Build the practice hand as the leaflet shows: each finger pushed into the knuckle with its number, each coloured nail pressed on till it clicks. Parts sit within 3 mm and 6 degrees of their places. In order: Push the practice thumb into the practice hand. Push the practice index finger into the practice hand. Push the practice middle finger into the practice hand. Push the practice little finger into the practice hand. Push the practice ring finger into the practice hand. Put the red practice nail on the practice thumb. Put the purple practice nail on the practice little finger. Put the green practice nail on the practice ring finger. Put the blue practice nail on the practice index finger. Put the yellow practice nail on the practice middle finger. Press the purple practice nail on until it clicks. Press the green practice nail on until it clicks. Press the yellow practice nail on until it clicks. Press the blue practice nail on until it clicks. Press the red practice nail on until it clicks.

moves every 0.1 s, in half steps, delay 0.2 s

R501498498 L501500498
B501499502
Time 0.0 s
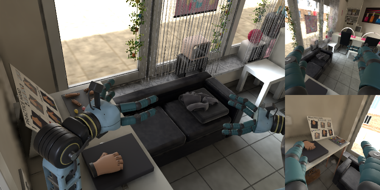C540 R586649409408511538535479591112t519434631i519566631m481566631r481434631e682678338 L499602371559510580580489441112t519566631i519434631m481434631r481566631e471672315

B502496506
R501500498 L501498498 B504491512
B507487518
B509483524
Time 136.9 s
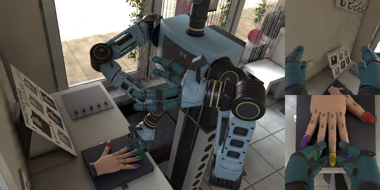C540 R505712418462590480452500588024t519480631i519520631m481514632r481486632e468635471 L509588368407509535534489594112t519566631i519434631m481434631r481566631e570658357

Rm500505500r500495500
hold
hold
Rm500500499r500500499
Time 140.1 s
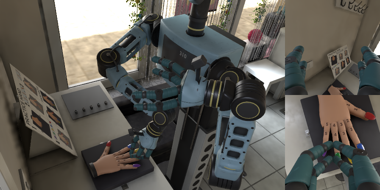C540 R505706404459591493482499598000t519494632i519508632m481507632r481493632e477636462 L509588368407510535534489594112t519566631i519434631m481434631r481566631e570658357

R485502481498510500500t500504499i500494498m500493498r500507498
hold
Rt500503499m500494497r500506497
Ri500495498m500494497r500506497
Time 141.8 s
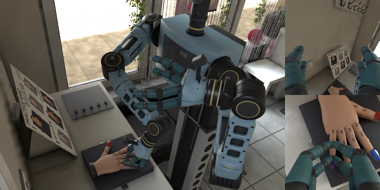C540 R502711399459591495489500599000t519494630i519507631m481506630r481494630e480639460 L510588369407509535534489594112t519566631i519434631m481434631r481566631e570658357

Rt500502499r500504499
R500508502
R500492502
R501478504
R501466506500498502500m500495498
R507468519500490502500i500497498
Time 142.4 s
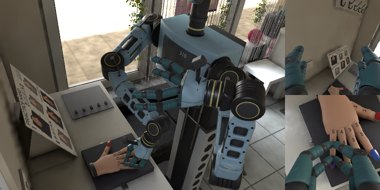C540 R502710399459591496489500599000t519494630i519507631m481506631r481493631e480638460 L509588368407510535534489594112t519566631i519434631m481434631r481566631e570658357

R513480536500478502500m500496498
R518496551500470500500
R520506554500468500500
R516516543500474500500
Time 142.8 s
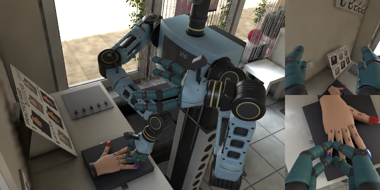C540 R503706404459591491479500598000t519494630i519507630m481506631r481493631e476636463 L510588369407509535534489594112t519566631i519434631m481434631r481566631e570658357

R510526526r500504498
R502532512
R499532504
R500524502
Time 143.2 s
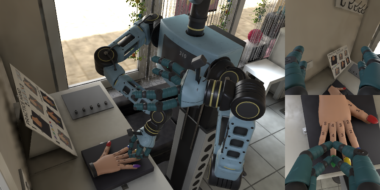C540 R505710409460591486468500595000t519494630i519507630m481506631r481493631e474636465 L509588369407509535534489594112t519566631i519434631m481434631r481566631e570658357

R498524502
hold
hold
hold
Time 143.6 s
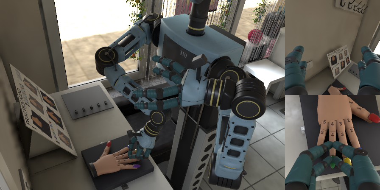C540 R505710409460591486468500595000t519494630i519507630m481507630r481493630e474637465 L510588369407509535534490594112t519566631i519434631m481434631r481566631e570658358

hold
R500504502
R500488502500500502500
R499476504r500505499
R499468508500496502500
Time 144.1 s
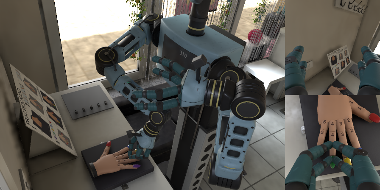C540 R505710409461591487468500595000t519494630i519507630m481507630r481493630e473636465 L509588369407510535534489594112t519566631i519434631m481434631r481566631e570658357

R498474526500486502500
R495488544500476502500
R494504550500474500500
R495516544500476500500
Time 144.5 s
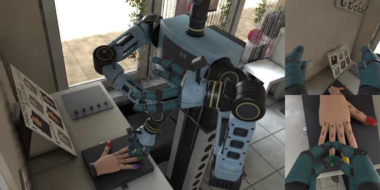C540 R505706410461591485464500593000t519494630i519507630m481506630r481494630e470633468 L510588368407509535534489594112t519566631i519434631m481434631r481566631e570658357

R496524528
R498528514500492500500
R499528506r500504498
R500526502
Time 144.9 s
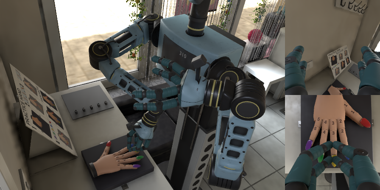C540 R504709416463591480452500588000t519494630i519507630m481506630r481494630e467633471 L509588369407510535534489594112t519566631i519434631m481434631r481566631e570658357

R500524502
Rr500504499
R500522502
hold
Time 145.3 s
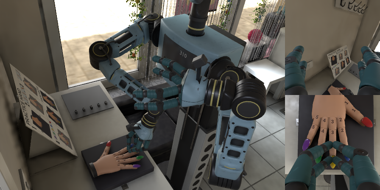C540 R504710417463591479452500587000t519494630i519507630m481506629r481493630e467634471 L510588369407509535534490594112t519566631i519434631m481434631r481566631e570658357

hold
hold
R500506502
R500490502
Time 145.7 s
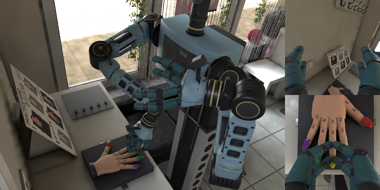C540 R504710417464591480451500587000t519494630i519507630m481506629r481493630e467634472 L510588369407509535534489594112t519566631i519434631m481434631r481566631e570658357

R500478502
R495468505498496502500
R483474516500486502500
R469486528500476502500
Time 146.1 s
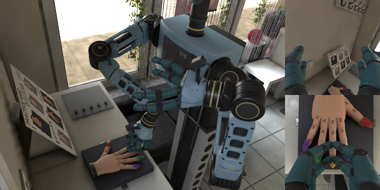C540 R503708416464591480451500587000t519494630i519507630m481506630r481493630e466632472 L509588368407510535534489594112t519566631i519434631m481434631r481566631e570658357

R463502531500472500500
R465514527500474500500
R477524517500482500500
R489530508
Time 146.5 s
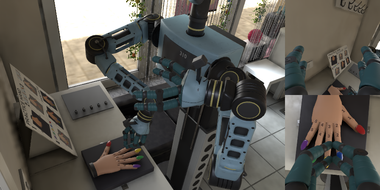C540 R499706420466591475441500580000t519494630i519507630m481506630r481493631e461629479 L509588369407509535534489594112t519566631i519434631m481434631r481566631e570658357

R495530503
R498526502r500504498
R500524502m500497499
hold
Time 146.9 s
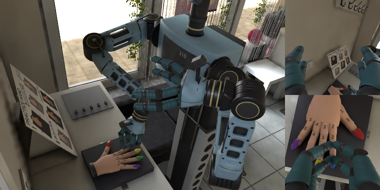C540 R496710421467591473436500577000t519494630i519507630m481506629r481493631e460629480 L510588369407509535534489594112t519566631i519434631m481434631r481566631e570658357

Rr500505498
hold
hold
hold
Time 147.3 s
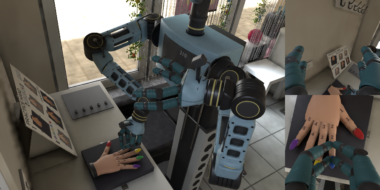C540 R496710421468591473436499577000t519494630i519507630m481505628r481492630e460629480 L509588369407510535534489594112t519566631i519434631m481434631r481566631e570658357

R502502500
R500486500
R498474500498498500500
R494466501498494502500
R481472505498482502500
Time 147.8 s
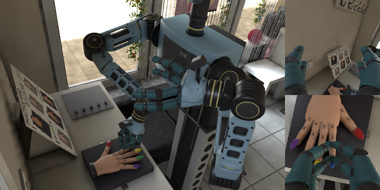C540 R496710421468591474436500577000t519494630i519507630m481505629r481492630e460629481 L509588368407510535534489594112t519566631i519434631m481434631r481566631e570658357

R469484505498468500500
R457494505498460500500
R453500505500456500500
R451502503500456500500
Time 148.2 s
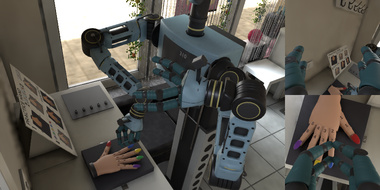C540 R493706421471591469427500568000t519494630i519507630m481506630r481493630e457624486 L510588369407509535534489594112t519566631i519434631m481434631r481566631e570658357

R453500503500454500500
R453500503500454500500
R455500505500454500500e489466543
R455504505498456500500e492468537
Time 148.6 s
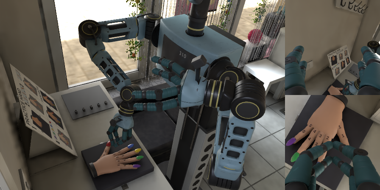C540 R485706421480591463412500547000t519494630i519507630m481506630r481493630e454619495 L509588368407509535534489594112t519566631i519434631m481434631r481566631e570658357

R459508506498460500500
R469518503498472500500
R484528502
R494534501
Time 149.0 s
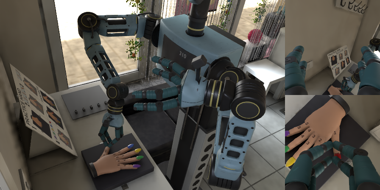C540 R477707421490591459403500524000t519494630i519507630m481506630r481493630e452615500 L509588369407509535534489594112t519566631i519434631m481434631r481566631e570658357

R500532500
hold
Rm500498500
R500522502r500504499
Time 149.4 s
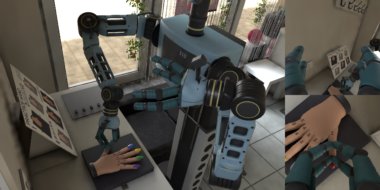C540 R476710421492590458402500520000t519494630i519507630m481505629r481492630e452617500 L510588369407509535534490594112t519566631i519434631m481434631r481566631e570658357

hold
R500522502500500500500
hold
hold
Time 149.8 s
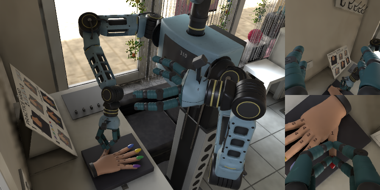C540 R476710421492591459402500519000t519494630i519507630m481506629r481492630e453616500 L510588369407509535534489594112t519566631i519434631m481434631r481566631e570658357

hold
R500510502
R500496502
R502480502498502500500
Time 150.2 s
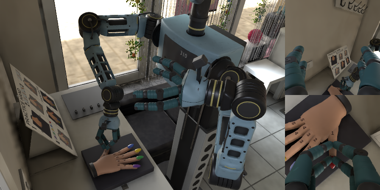C540 R476710421492591459402500519000t519494630i519507630m481506629r481492630e453616499 L510588369407509535534489594112t519566631i519434631m481434631r481566631e570658357

R506464501498506500500t500501499
R520456499498518502500m500497499
R535460499498530502500e502494486
R545466497496540501500e507504469
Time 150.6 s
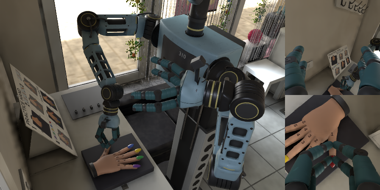C540 R477706421491591459403500523000t519494630i519507630m481506630r481493631e452614500 L509588368407510535534489594112t519566631i519434631m481434631r481566631e570658357

R547470497496544501500i500497499
R549472495496544501500t500502500
R547472497496544501500
R549472497498544502500
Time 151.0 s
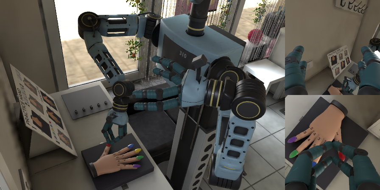C540 R484700420480590461411500545000t519494630i519507630m481506630r481493631e454615495 L509588369407509535534489594112t519566631i519434631m481434631r481566631e570658357

R549472497498544502500t500502499
R551472498498544502500
R549472497497542504500
R543476499498538502500
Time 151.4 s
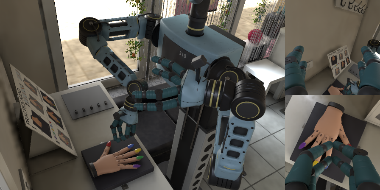C540 R492696419470589466425500566000t519494630i519507630m481506630r481493631e457617486 L509588369407510535534489594112t519566631i519434631m481434631r481566631e570658357

R535480499498530502500
R522488501500520502500r500504498
hold
hold
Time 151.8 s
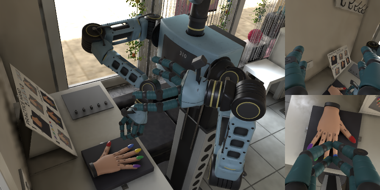C540 R498692419463588471439500579000t519494630i519507630m481506630r481493631e460619478 L509588368407510535534489594112t519566631i519434631m481434631r481566631e570658357

R501500504500500500500
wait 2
Ri500496499
Rt500501500i500497499m500498499r500503499
Rt500487504i500511504m500512504r500489504
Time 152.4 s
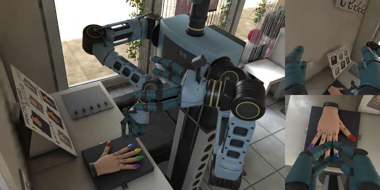C540 R498692419462588472440500580000t519494630i519507630m481506630r481493630e461619478 L509588368407509535534489594112t519566631i519434631m481434631r481566631e570658357

Rt500462506i500535506m500538507r500467506
Rt500445501i500548503m500550504r500444501
Rt500461499i500547498m500548498r500457500
Rt500474494i500533494m500532494r500467494
Ri500518495r500484495
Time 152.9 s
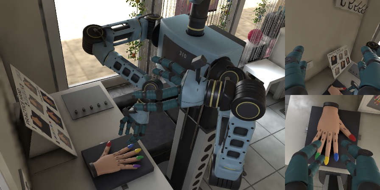C540 R498692419462588472440500580077t519450636i519542637m481544637r481455637e461619478 L509588368407509535534489594112t519566631i519434631m481434631r481566631e570658357

Rr500492497
Rt500498499i500502499
hold
Rm500500499
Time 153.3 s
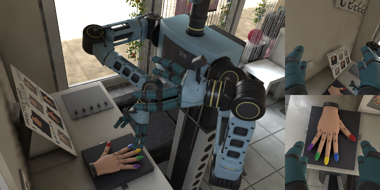C540 R498692419462588472440500580112t519433631i519566631m481566632r481434631e461619478 L509588368407509535534489594112t519566631i519434631m481434631r481566631e570658357

Rt500501500m500499500r500501500
Rm500499500
hold
hold
